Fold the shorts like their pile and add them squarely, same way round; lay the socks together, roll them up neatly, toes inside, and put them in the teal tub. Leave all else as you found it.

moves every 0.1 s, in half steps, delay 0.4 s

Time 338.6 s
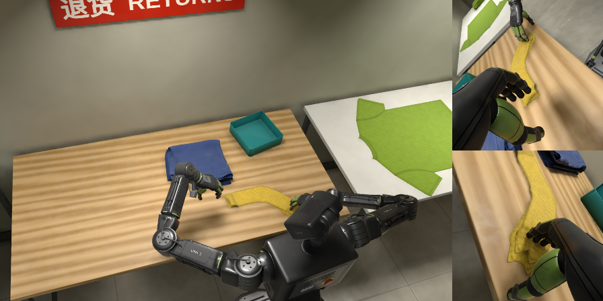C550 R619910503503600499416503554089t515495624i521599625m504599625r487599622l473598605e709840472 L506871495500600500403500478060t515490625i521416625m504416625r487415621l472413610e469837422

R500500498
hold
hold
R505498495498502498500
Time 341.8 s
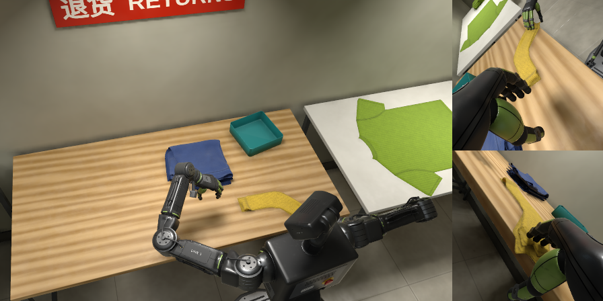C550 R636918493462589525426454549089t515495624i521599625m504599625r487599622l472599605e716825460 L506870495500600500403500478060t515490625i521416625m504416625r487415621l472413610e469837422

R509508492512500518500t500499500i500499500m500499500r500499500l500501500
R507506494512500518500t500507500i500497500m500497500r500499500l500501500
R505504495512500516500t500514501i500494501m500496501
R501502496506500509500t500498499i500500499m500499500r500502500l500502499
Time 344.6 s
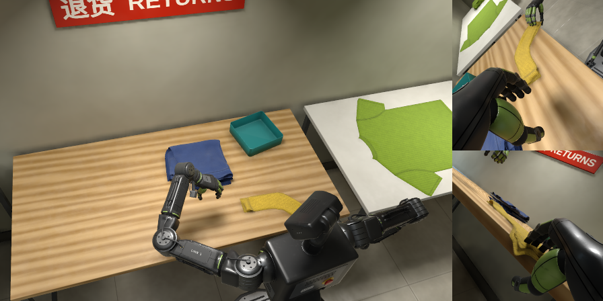C550 R637918492440570539441429539056t515512625i521582626m504584625r487581622l472583609e713835465 L506870495500600500403500478060t515490625i521416625m504416625r487415621l472413610e469837422

R498492498500500498500t500499500i500499500m500498500r500496500l500496500
R498492500499500496500t500504499i500497499m500498499r500496500l500496500
R496492501497500495500t500504500i500495500m500495500
R496492499494500493500m500495500r500496500l500496500
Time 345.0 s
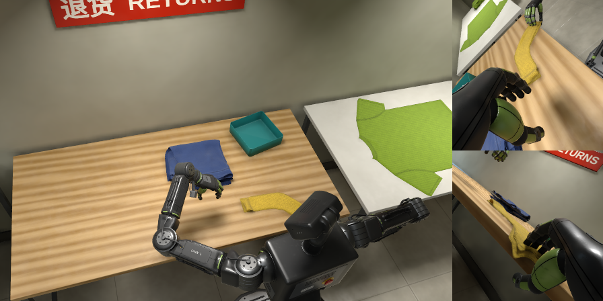C550 R637918492442572538440431539047t515517625i521578626m504579626r487577622l472579609e714834465 L506870495500600500403500478060t515490625i521416625m504416625r487415621l472413610e469837422

R496490501491500488500t500504500i500496500m500495500
R497490503490500482500t500504500i500495500m500495500r500495500l500496500
R496488501488500480500t500504500i500495500m500495500
R496488501487500478500t500501500i500499500m500499500r500496500l500496500
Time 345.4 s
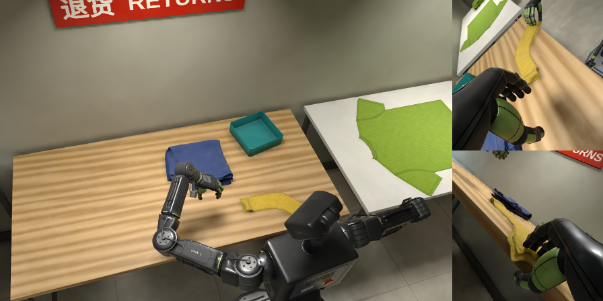C550 R636916492444575536438433541039t515520624i521574625m504575625r487573622l472575609e714832464 L506870495500600500403500478060t515490625i521416625m504416625r487415621l472413610e469837422

R496490501487500476500t500506499i500497499m500498499r500496500l500495500
R494490501485500477500t500504500i500495500m500494500l500497500
R495490503485500477500i500496500m500495500
R497492503487500478500t500503500i500496500m500495500r500499500l501499500
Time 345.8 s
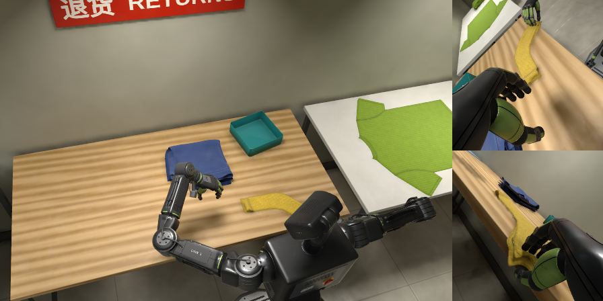C550 R636915493455584529429446546030t515525624i521569626m504570626r487568622l472570609e716826461 L506870495500600500403500478060t515490625i521416625m504416625r487415621l472413610e469837422

R496494501488500482500i500498500m500499500r500496500l501496500
R496494501490500484500t500507498i500496499m500498499r500496500l500495500
R496494499491500486500t500501500i500499500r500496500l500496500
R496494501491500486500t499498501m500499500r500500499l499500500
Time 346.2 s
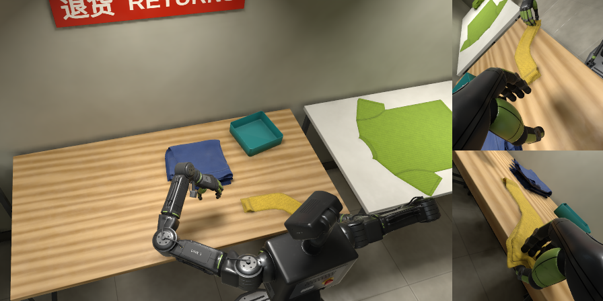C550 R635913494471594519421465551022t516529624i521565625m504566626r487564622l472567609e717821458 L506870495500600500403500478060t515490625i521416625m504416625r487415621l472413610e469837422

R494494501491500486500t500499500r500499500l500499500
R494496501490500484500t500499500i500499500r500501500l500501500
R495496503490502482500t500502500r500498500l501498500
R493494504490502482500t500499501m500499500r500499500l500499500
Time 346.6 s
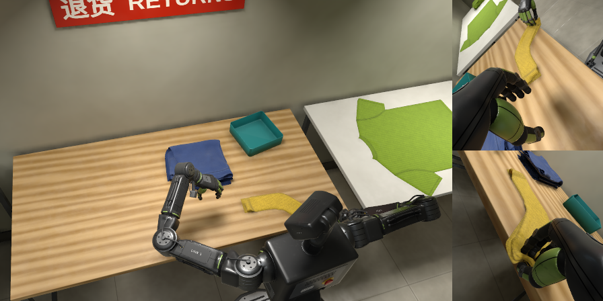C550 R635912494482598512418478553016t515533624i521563625m504564625r487560622l472562609e717820458 L506870495500600500403500478060t515490625i521416625m504416625r487415621l472413610e469837422

R493494504490500484500r500498500l500498500
R493496504490500484500t500505499i500497500m500498500r500498500l500498500
R491496504491500486500t500506500i500496500m500496500
R490496502491500488500i500496500m500496500r500497500l500497500
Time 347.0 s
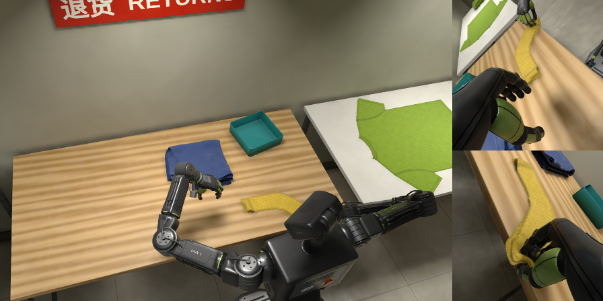C550 R634912494494600504417493555016t515532624i521562625m504564625r487560622l473561609e715818463 L506871495500600500403500478060t515490625i521416625m504416625r487415621l472413610e469837422

R492496502494500489500t500504500i500496500m500496500r500495500l500495500
R493496504494500491500t500505500i500496500m500496500r500495500l500495500
R494496501494500493500t500505500i500496500m500496500r500495500l500494500
Rt500505500i500495500m500495500r500495500l500494500
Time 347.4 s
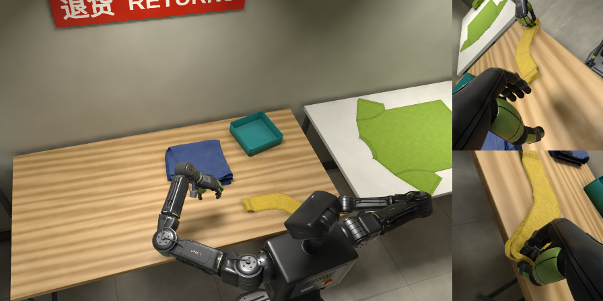C550 R633911495505600497416506555011t515535624i521559625m504561625r487558622l472559609e714823465 L506870495500600500403500478060t515490625i521416625m504416625r487415621l472413610e469837422

Rt500506500i500494500m500495500r500495500
Rt500507499i500493499m500495500
Rt500503499i500492498m500494500
Ri500495498m500493499
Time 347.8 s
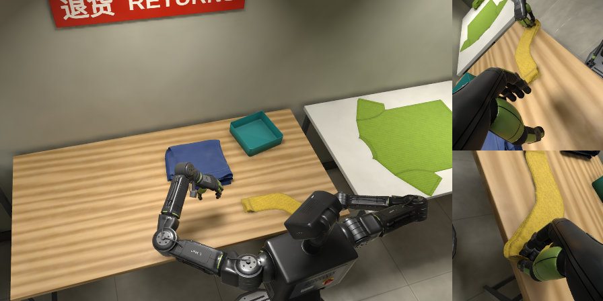C550 R631911495512599492417515554002t515539625i521555626m504556625r487551622l472553609e714831466 L506870495500600500403500478060t515490625i521416625m504416625r487415621l472413610e469837422

Rt500509497i500494498m500498498
Rt500515496i499493498m500498498
Rt501520494i499492497m500497497
Rt501520494i499491497
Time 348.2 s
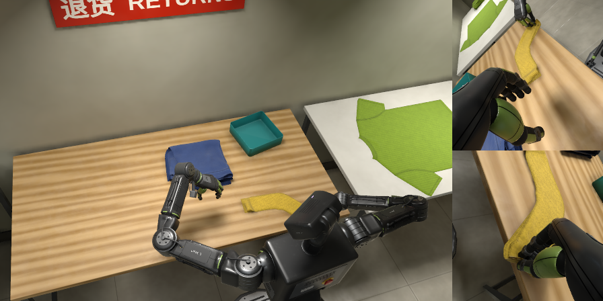C550 R631911495512599492417515554001t515536626i521552626m504552627r487547622l472549609e714831466 L506870495500600500403500478060t515490625i521416625m504416625r487415621l472413610e469837422

hold
hold
R496494501496500493500
R495490503493500485500
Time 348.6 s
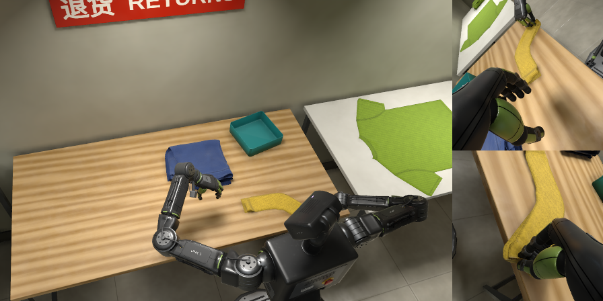C550 R632911495512599492417515554000t515538626i522553626m504552626r487547622l472549609e714831466 L506870495500600500403500478060t515490625i521416625m504416625r487415621l472413610e469837422

R493488504490500482500
R493488504488500482500
R492490502488500482500
R492490502490500482500
R493490504489500480500
